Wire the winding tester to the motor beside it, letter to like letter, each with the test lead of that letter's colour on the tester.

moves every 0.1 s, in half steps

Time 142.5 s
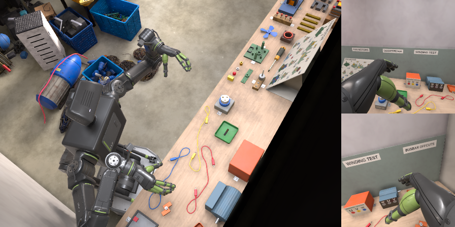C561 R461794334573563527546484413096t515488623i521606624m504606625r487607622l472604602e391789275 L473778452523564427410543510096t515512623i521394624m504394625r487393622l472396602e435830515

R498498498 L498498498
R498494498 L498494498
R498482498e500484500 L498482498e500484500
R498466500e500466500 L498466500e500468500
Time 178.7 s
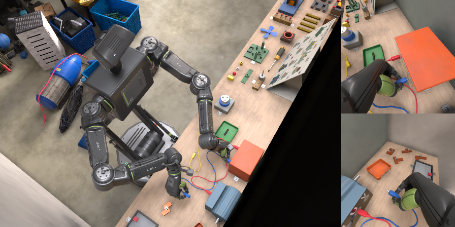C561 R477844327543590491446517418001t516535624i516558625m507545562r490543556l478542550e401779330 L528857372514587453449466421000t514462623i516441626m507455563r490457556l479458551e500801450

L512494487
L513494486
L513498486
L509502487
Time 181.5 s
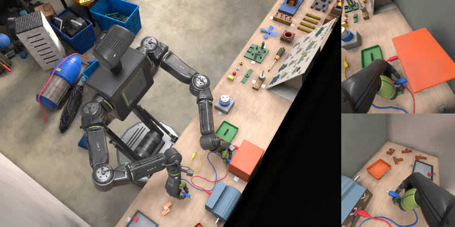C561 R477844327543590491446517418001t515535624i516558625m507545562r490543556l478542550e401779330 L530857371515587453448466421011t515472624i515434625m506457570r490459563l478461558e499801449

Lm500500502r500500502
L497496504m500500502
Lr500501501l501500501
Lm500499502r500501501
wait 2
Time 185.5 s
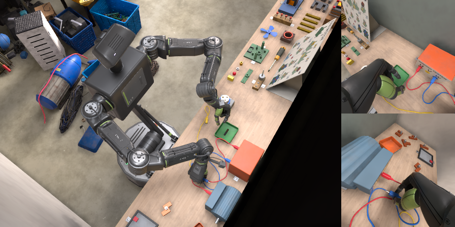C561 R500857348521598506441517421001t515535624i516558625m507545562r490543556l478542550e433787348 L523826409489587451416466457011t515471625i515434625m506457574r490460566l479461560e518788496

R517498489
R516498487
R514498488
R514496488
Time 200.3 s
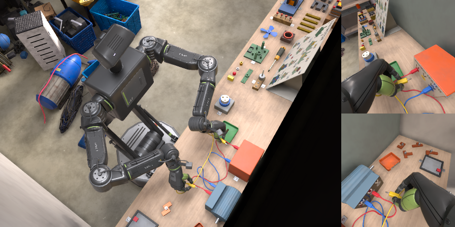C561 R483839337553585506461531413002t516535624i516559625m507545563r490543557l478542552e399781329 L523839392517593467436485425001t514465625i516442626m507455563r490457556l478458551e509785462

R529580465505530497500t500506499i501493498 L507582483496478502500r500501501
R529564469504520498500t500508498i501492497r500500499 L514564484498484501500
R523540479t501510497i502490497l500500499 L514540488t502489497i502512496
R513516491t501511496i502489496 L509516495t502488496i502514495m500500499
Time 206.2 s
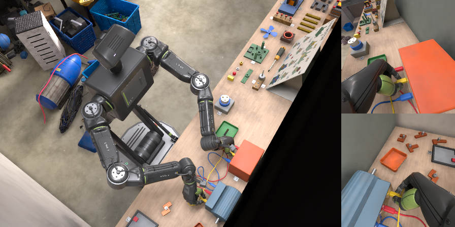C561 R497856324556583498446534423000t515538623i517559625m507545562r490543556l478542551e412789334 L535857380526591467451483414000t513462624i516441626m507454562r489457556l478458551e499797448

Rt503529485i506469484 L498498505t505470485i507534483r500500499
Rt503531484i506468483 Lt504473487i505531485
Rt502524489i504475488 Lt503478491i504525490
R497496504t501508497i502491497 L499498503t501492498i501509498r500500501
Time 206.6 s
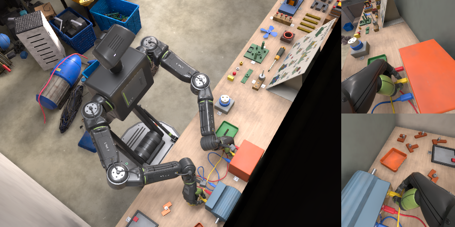C561 R497856324556583498446534423000t515538623i516559625m507545562r490543556l478542551e412788334 L535857380526591468452483414000t513463624i517441627m507454562r490457556l478458550e499797448

R500498500t500499500i501501500 L501498502t500501500i499499500
R501496502t500497500i500503500 L502498499t500502500i499497500
Rt500496500i500505500 Lt500504499i499495499
Rt500493500i499506500m500499505r500498504l500498504 Lt501509500i499493499m500501505r500500503l501502502
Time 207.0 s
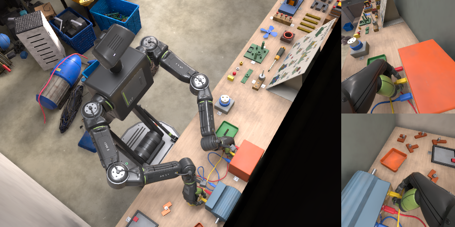C561 R497856324556583498446534423004t515534624i516563625m507545562r490543556l478542551e412789334 L535857380526591467451483414004t513465624i516438627m507454562r490457557l478458550e499797447

Ri499503500m500499506r500499503l500499503 Lt501507500i499495499m500502507r500502506l501502505
R500498504t500496501m500500506r500498506l501498505 Lt502504500i500499499m500501504r500501504l500501504
Rm500500502r500499504l501500503 Lm500502504r500503504l500501505
Ri500499500m500500502r500500504l500500503 Lt501500500m499502504r500502504
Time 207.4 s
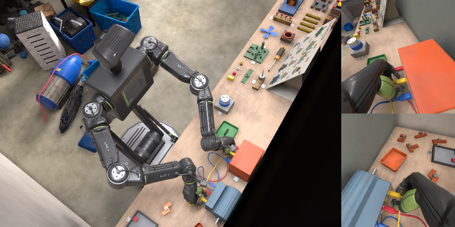C561 R497856324556583498446534423012t515528624i515566626m507544569r490541562l478540556e412789334 L535857380526591468451483414012t515472624i515434625m507457569r490459562l478461556e499797447

Rm499500502r500500502l500500502 Ll501500504
Rr500500502 L498496505m500500502l501500502
Rm500500502r500500502l501500501 Lr500499501
Rm500500502r500500502l501500501 Lm500499501
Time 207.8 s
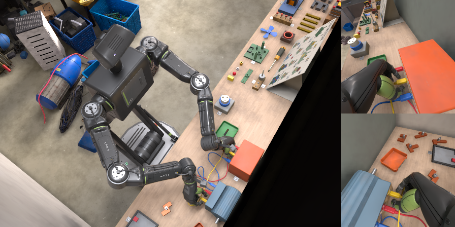C561 R497856324556583498446534423012t515528625i516566626m506543572r490541565l479540559e412789334 L535857380526591468451483414011t515472624i515434625m507458572r490460566l479461559e499797448

Rm500500502 Lm500499501
Rm500500502r500499501l500499501 Lm500499501
Rm500500502 Lm500499501
R493486504 L496488509m500499501
R483470506 L490470516
R469448505500494500500 L484450531498506501500
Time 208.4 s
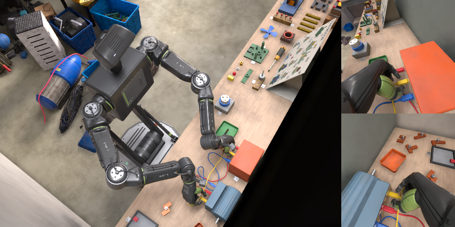C561 R496855324556583498446534423011t515528625i516566626m506543574r490540566l478539560e410787333 L535855381526591468451483414012t515472624i515434625m507457574r490460566l479461559e501796450

R449432501500482500500 L481434550500518500500
R434428493500472500500 L484428569500526500500
R426432486500468500500e400466477 L484432578500532500500e551458595
R422436479500466500500 L488438582500536500500
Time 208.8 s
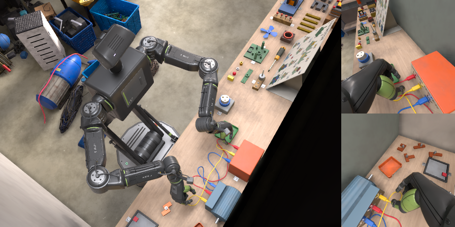C561 R483840323555583508461534415011t515528625i516566626m506543574r490540566l478539560e392780328 L531840394520591463437483424012t515472624i515434625m507456574r490460566l479461559e512789467

R423442477500464500500 L492442585501536502500
R424446474500464500500 L496446585501534502500
R426452473498468501500 L497452582501532502500
R440462479498474501500 L497464569500526500500
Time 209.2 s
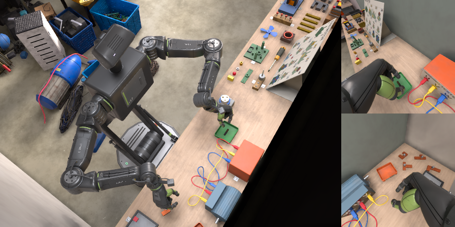C561 R466828318551583521483534407011t515528625i516566626m506543574r490540566l478539560e369779327 L529829411510591459420483443012t515472624i515434625m507456574r490460566l479461559e518782491

R460474487500482500500 L497476547500518500500
R478486493500490500500 L499486525500510500500
R492494497500496500500 L501494511
hold
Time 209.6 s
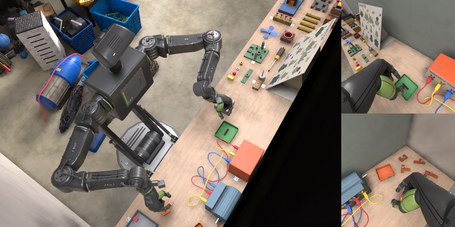C561 R460825316549583526492534406011t515528625i516566626m506543574r490540566l478539560e361779328 L529825418506591458415483450012t515472624i515434625m507456574r490460566l479461559e518781500

hold
hold
hold
hold
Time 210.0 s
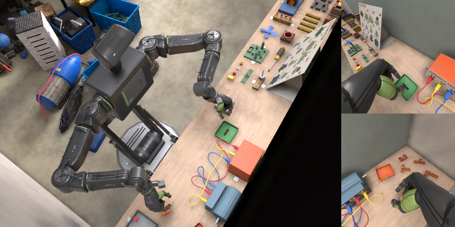C561 R460825316549583526492534406011t515528625i516566626m506543574r490540566l478539560e361779328 L529825418506591458415483450012t515472624i515434625m507456574r490460566l479461559e518781500

hold
hold
hold
hold
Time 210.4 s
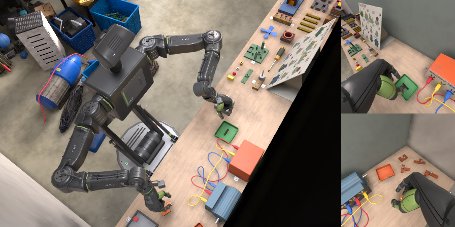C561 R460825316549583526492534406011t515528625i516566626m506543574r490540566l478539560e361779328 L529825418506591458415483450012t515472624i515434625m507456574r490460566l479461559e518781500

hold
hold
hold
hold
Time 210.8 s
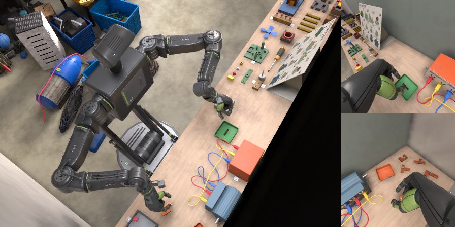C561 R460825316549583526492534406011t515528625i516566626m506543574r490540566l478539560e361779328 L529825418506591458415483450012t515472624i515434625m507456574r490460566l479461559e518781500

done
